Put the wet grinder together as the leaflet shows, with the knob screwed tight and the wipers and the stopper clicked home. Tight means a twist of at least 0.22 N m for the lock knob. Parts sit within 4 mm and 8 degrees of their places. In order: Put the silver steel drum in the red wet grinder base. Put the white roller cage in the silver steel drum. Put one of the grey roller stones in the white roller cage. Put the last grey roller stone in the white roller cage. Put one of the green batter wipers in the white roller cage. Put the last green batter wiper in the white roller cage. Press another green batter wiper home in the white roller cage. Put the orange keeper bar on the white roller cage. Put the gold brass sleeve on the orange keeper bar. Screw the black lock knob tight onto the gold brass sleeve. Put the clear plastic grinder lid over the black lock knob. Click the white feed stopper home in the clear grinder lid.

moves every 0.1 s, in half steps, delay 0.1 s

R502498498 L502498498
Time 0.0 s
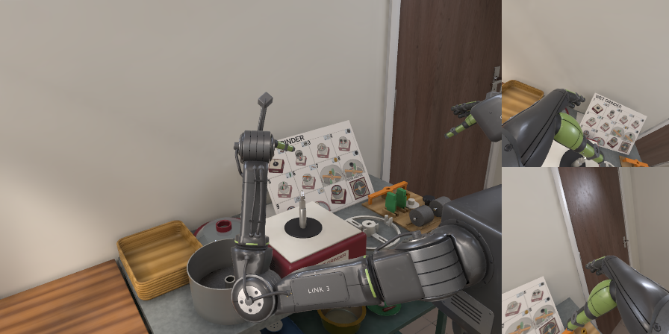C524 R644600538439549562549462578096t515488623i521606624m504606625r487607622l472604602e722632492 L507592493557545569579495439096t515512623i521394624m504394625r487393622l472396602e496637407

B500505502
B499516508
B498531516
B496544522
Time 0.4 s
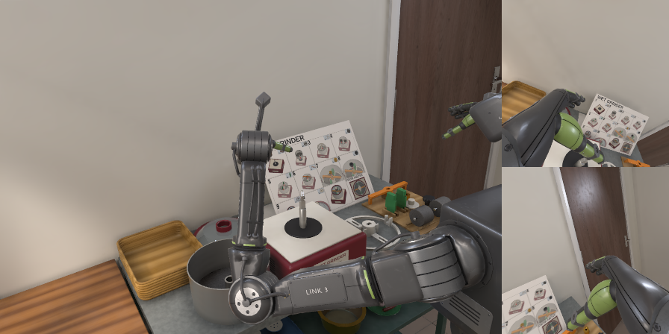C524 R639601538438549561548462579096t515488623i521606624m504606625r487607622l472604602e719632492 L504592490555545570580495440096t515512623i521394624m504394625r487393622l472396602e493637405

B496551525
B496552526
B496547524
B497537518
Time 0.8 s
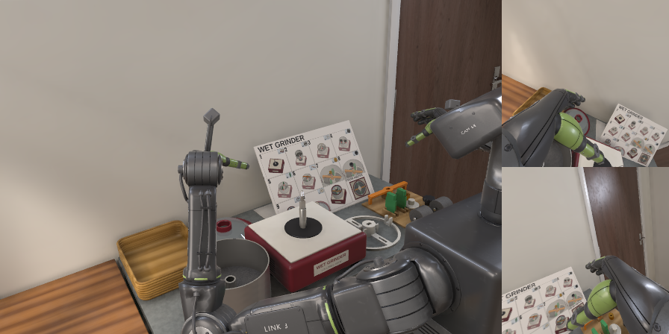C524 R607600526434549556541461583096t515488623i521606624m504606625r487607622l472604602e693632489 L475593468550544574584494446096t515512623i521394624m504394625r487393622l472396602e475637385

B498522511
hold
hold
hold
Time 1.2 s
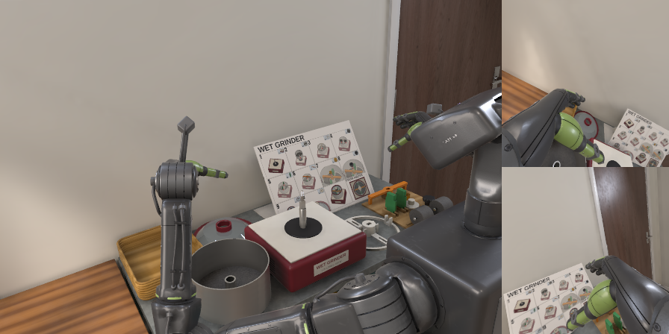C524 R597600522432549555539462584096t515488623i521606624m504606625r487607622l472604602e682632485 L467593460548545576586495449096t515512623i521394624m504394625r487393622l472396602e466637374

hold
hold
hold
hold
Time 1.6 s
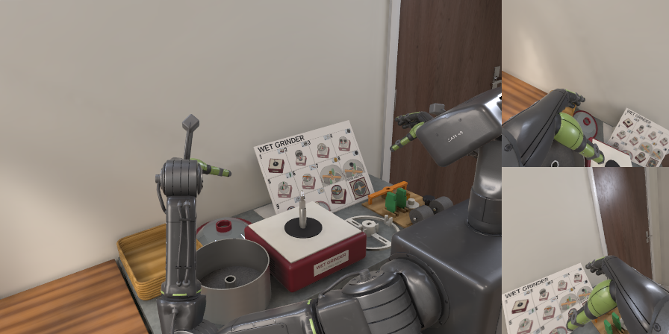C524 R598601523432549554539462584096t515488623i521606624m504606625r487607622l472604602e682632486 L468592461548545575586495449096t515512623i521394624m504394625r487393622l472396602e467637375

hold
hold
R502498500
hold
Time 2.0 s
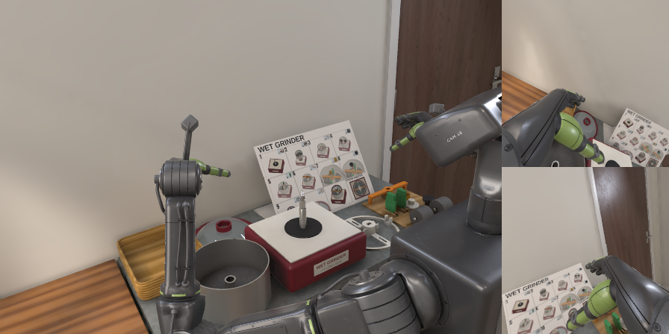C524 R598600522432549554539462584096t515488623i521606624m504606625r487607622l472604602e681632486 L468593461548545575586495449096t515512623i521394624m504394625r487393622l472396602e467637374

Lr500504501
Li501500500m501500500r500524499l501512505
Li502500500m502500500r501557481l505543504
Li502500500r502559455l507562480
Lr502537451l505549456
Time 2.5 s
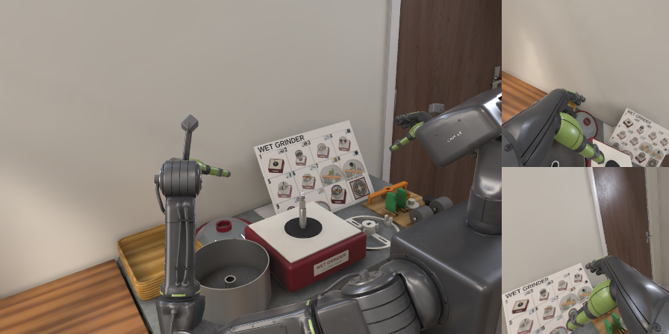C524 R598600522432549554539462584096t515488623i521606624m504606625r487607622l472604602e681632486 L468592461548545575586495449096t515512623i523395624m505394625r488438612l475427609e466637374

Ll503521459
Lr501501489
Ll500499492
Lr501500498
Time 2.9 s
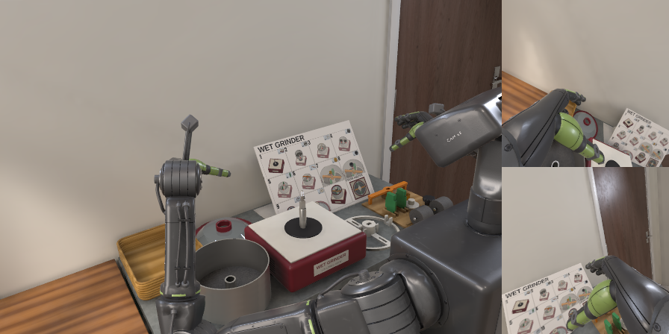C524 R598600522432549554539462584096t515488623i521606624m504606625r487607622l472604602e681632486 L468592461548545575586495449096t515512623i523394624m506394625r490461570l479462564e467637374

Rr500497501 Lr500500498l500499497
Ri501500500m501500500r500476499l501488505 Lr500499496
Ri502500500m502500500r501442481l504457504
Ri502500500r502441455l507438480
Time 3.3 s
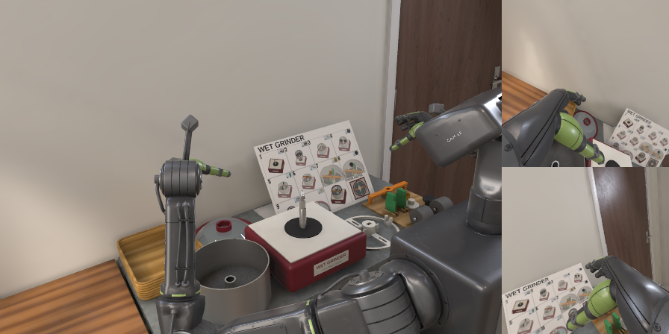C524 R598600522432549554539462584096t515488623i522605624m505606625r487589622l473596606e681632486 L468592461548545575586495449096t515512623i523394624m506394625r490460567l479461560e467637374

Rr502464451l505451456
Rr501490469l503479458
R502498498r501499489l500499477
Rl501500495
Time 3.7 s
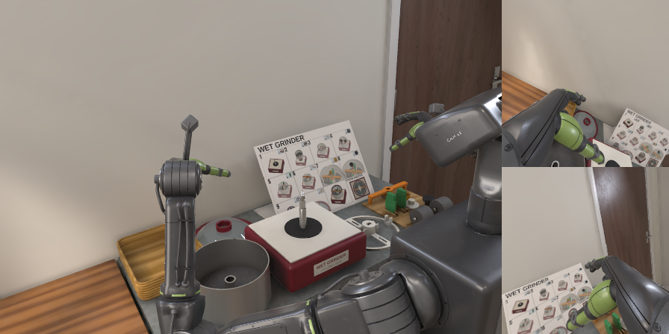C524 R598600522432549554539462584096t515488623i523606624m506606625r489540573l478537568e681632486 L468592461548545575586495449096t515512623i523394624m506394625r490460566l479461560e467637374

R498500498500498500500t500508501i500489501m500492500r500500495l501501496 L496500499500502502500t500492501i500511501m500508500
R484502498497494496500t500512501i500485501m500488500 L482510501503504506500t500488501i500515501m500512500
R467506499495490493500t500513501i501487500m500488500l500501498 L470518503504508512500t500487501i501513500m500512500
R453510499494484489500t500512500i501489500m500488500 L468522503505516519500t500488500i501511500m500512500
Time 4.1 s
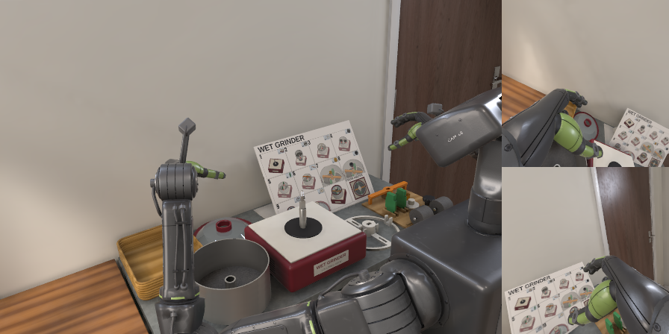C524 R595601522431551552536462585082t515497624i523593625m506597625r490540567l479539560e680632487 L465594461548545575584498447082t515503624i523407625m506403625r490460566l479461560e467638374

R441512497496480486500t500513500i500488500m500488500 L472522502508522527500t500487500i500512500m500512500
R430516491496476484500t500512500i500488500m500488500 L480520501509522529500t500488500i500512500m500512500
R423518486495474483500t500512500i500488500m501488500 L486518500509522529500t500488500i500512500m500512500
R418518482497472480500t500511500i500490500m501488500 L488516500509522529500t500489500i500510500m500512500
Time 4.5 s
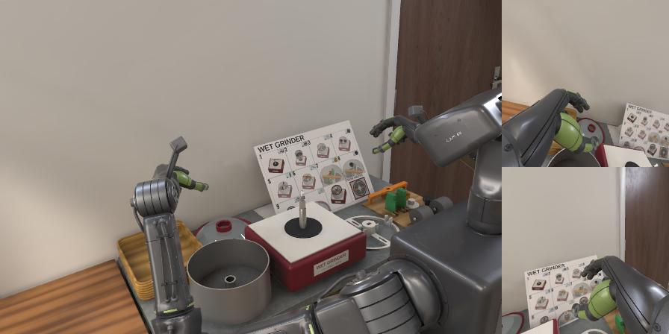C524 R581605521430561538518463591053t515512624i524578625m506582625r490540566l479539560e670634492 L460599461550551570574517434053t515488624i524422625m506418625r490460566l479461560e468642372

R417518476501472480500t500510500i500495500m500490500 L490516502509522529500t500490500i500505500m500507500
R418518470503472479500t500502500i500497500m500495500 L490516502509522529500t500498500i500503500m500505500
R422518466503470481500t500503500m500497500e442492515 L492518499509522529500t500497500m501503500
R424518463505470481500t500504499i500496499m500497499e445490512 L492518499509522529500t500496499i500504499m500503499l500500499
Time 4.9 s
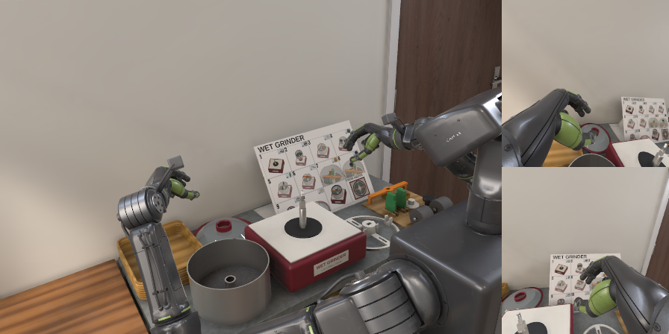C524 R565609516434571525495463593034t515522624i524571625m506571625r490540566l479539560e655634498 L457603462551557565558533426035t515478624i524429625m506427625r490460566l479461560e469645372

R427518461507472479500t500501500i500499500m500499500 L494516501509522529500t500499500i500501500m500501500l501500500
R431518458509472480500t500501500 L494516501509522531500t500494499i499503499m500504499l500500499
R434518455509474480500 L494518501509522531500t500500501i500499500m500500501l500500501
R438518453511474480500 L494518501509522529500t500501500l500501500
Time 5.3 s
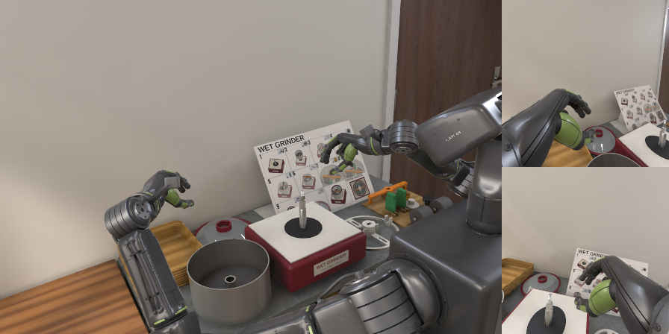C524 R546615507443581514466461586031t515524624i524569625m506570625r490540566l479539560e642632500 L455609462547565560532551420027t515474624i523432625m506432625r490460566l479461559e470646375

R440516453511474480500 L496518501507524529500l500500501
R442518452513474480500 L498518500507524529500t500501500
R446518452515474479500 L498516500509522529500
R450518451515476479500e449478498 L498518500509522529500
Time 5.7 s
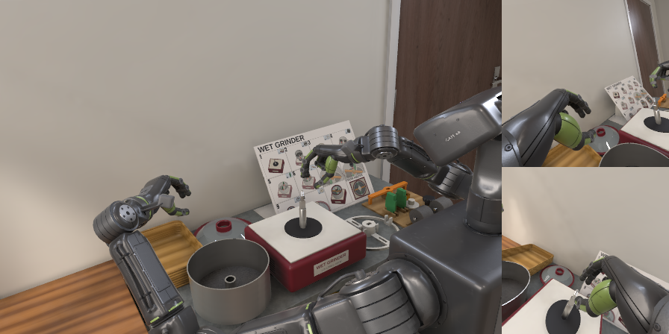C524 R533620496454588511444461573030t515524624i524569625m506570625r490540566l479539560e629629501 L453614462543571556506560420031t515476624i524431625m506430626r490460566l479461560e470646378

R454518452515476481500 L498518500509522531500l500500499
R456518452517476481500 L498520500509522531500
R458518454517478479500 L500518502509522529500
R460520453519478479500 L500518500509524529500
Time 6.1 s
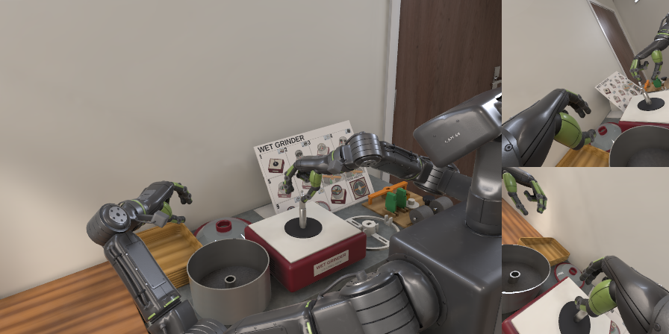C524 R522625486466593515426464556030t515524624i524569625m506570625r490540566l479539560e617625499 L452618462536576554479563426031t515476624i524431625m506430626r490460566l478461559e470644382

R463520455519478481500 L500518500509524529500
R467520457519480481500 L500520500507522529500
R471520458521480481500 L500520500507522529500
R472522460523480480500 L502520500509522529500
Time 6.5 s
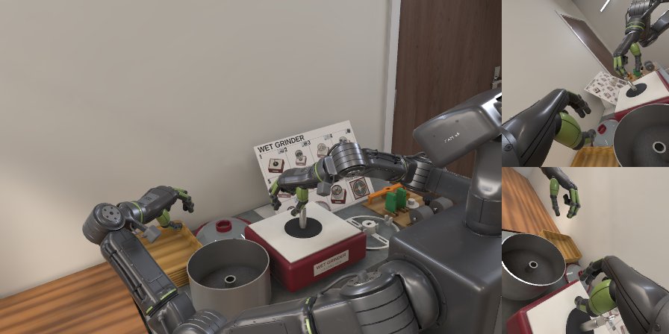C524 R514630477479595525413470539030t515524624i524569625m506570625r490540566l479539560e606621496 L451623462529580553452560436031t515476624i524431625m506430626r490460566l478461559e470642385

R474524464524480482500 L502518500509522529500
R476524465524482482500 L502520500509522529500
R477524469523484480500 L502520500509522531500
R479526471523484480500e462476478 L502520500507522531500
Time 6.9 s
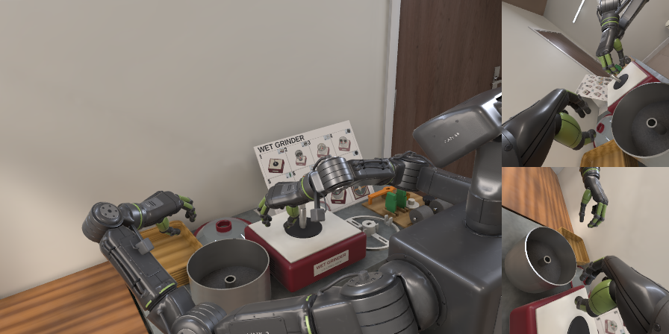C524 R508635470488591539404479521030t515524624i524569625m506570625r490540566l479539560e597617492 L450629463520581554430551450031t515476624i524431625m506430626r490460566l478461559e470640387

R482526472522484483500e469480481 L502520500507522529500
R486526478522486484500e473472480 L502520500509524529500e496486501
R489526481520488487500e477462481 L504520499509524529500e493484493
R492526485518490487500e479466481 L504522497509522529500e495492495
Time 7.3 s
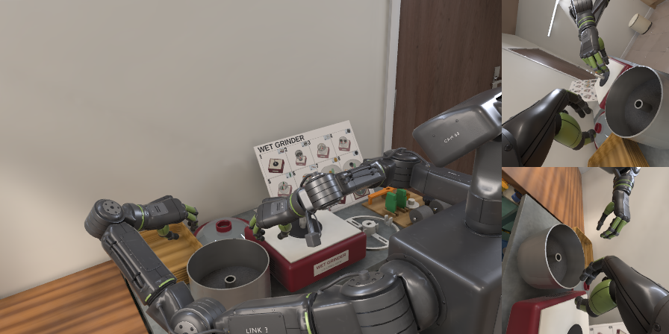C524 R504641465496584553401490507030t515524624i524569625m506570625r490540566l479539560e589611487 L450634463512582557413536467031t515476624i524431625m506430626r490460566l478461559e469637388

R492524489515492490500e481482483 L502520498509522529500e495490493
R495524493511492492500 L502522498506522527500e495490491
R497522494509494495500 L504522499506522527500e497494492
R499520496507496495500 L504526499508522527500e499500494
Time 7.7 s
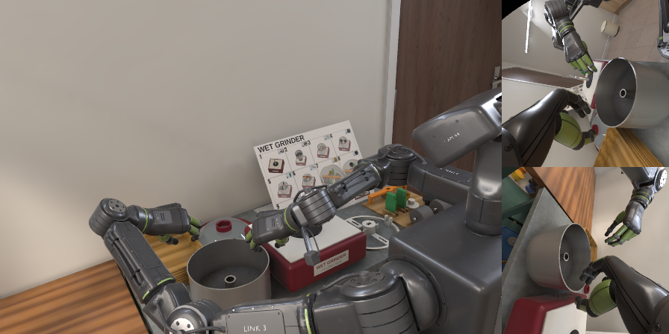C524 R502646464498579561400497501030t515524624i524569625m506570625r490540566l479539560e585607484 L449638462505580560404520482031t515476624i524431625m506430626r490460566l478461559e468636386

R499514496506498497500 L502532498508518525500e498504488
L502536498505514519500e499506482
R502502498 L504534499504510514500e500510488
L504524499e501510494
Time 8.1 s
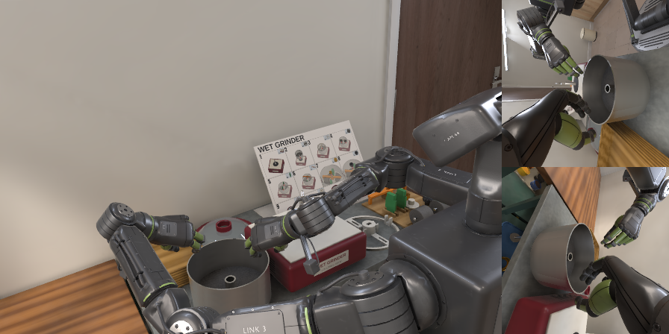C524 R501650463499576564400500499030t515524624i524569625m506570625r490540566l479539560e584608482 L449647462500577564400501498031t515476624i524431625m506430626r490460566l478461559e468636384

L502514500e500504498
R504496499
hold
L504498499
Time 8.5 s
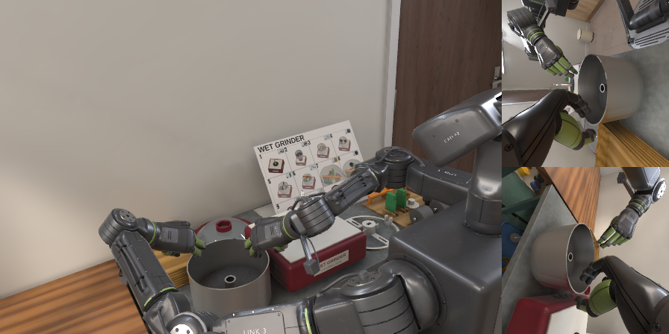C524 R501650463499577564400500499030t515524624i524569625m506570625r490540566l479539560e584608482 L449650463499576564400500499031t515476624i524431625m506430626r490460566l478461559e468638382

hold
hold
hold
R504496499 L506494499
L506492499
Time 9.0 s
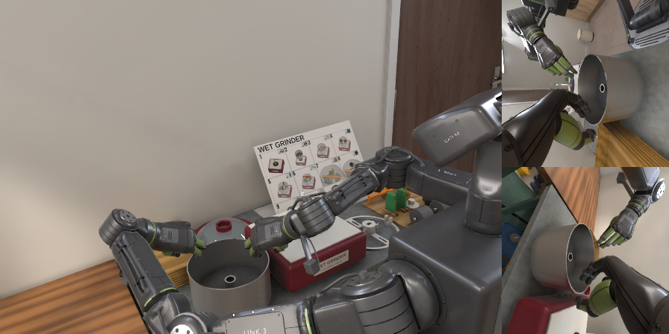C524 R501650463499577564400500499030t515524624i524569625m506570625r490540566l479539560e584608482 L449650463499576564400500499031t515476624i524431625m506430626r490460566l478461559e468638382

hold
hold
R504500499t500501500i500499500m500499500 L504502497t500498500m500502500
R503518504t500505500i500495500m500495500 L502520498498500500500t500495500i500503501m500506500
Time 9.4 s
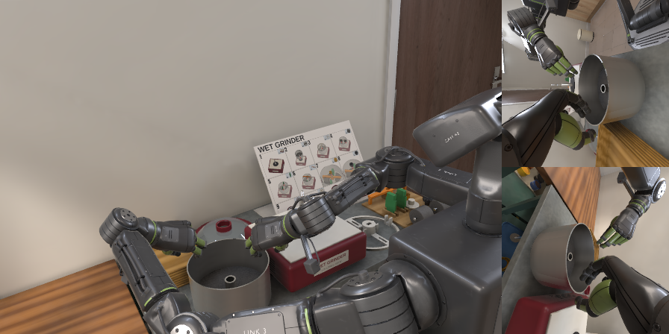C524 R501650463499577564400500499030t515524624i524569625m506570625r490540566l479539560e584608482 L449650463499576564400500499031t515476624i524431625m506430626r490460566l478461559e468638382

R503538506i500495500 L500540498498498502500t500495500
R501546508500502500500t500504500i500495500m500495500e498542502 L502548498498498502500t500495500i500505500m500506499
R501542506t500504500i500496500m500496500e500552500 L501546496t500495500i500506500e501514494
R502536502t500503499i500498499m500498499e500542498 L502540498t501489497i499507498m500506498r500500499e505514493
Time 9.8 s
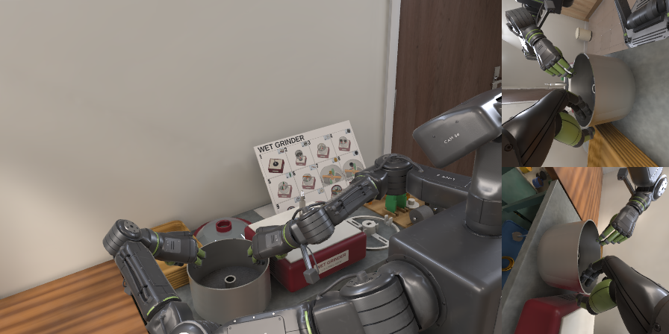C524 R501657464500577564400500500021t515529624i524564625m506565625r490540566l479539560e584613483 L449657462498577564400499498021t515471624i524434626m506436626r490460566l478461559e469641380

R502528500500500500500t501518494i498491497m499491496r500501498l500500498e502526500 L502530500t500498500i500503500m500501500r499500500
R504520499t500506499i499496499m500497499r500501499l500500499e502522500 L504522499t501489496i499506498m500506498r500500499l501500499
R502510500t502515495i499492498m500492497r500501498l500500498e500518498 L502510498t499504501i500498501m500499501r500500501l501500500
Rt503521490i499489496m500490495r500500497l501500497e500512498 Li500498500m500498501
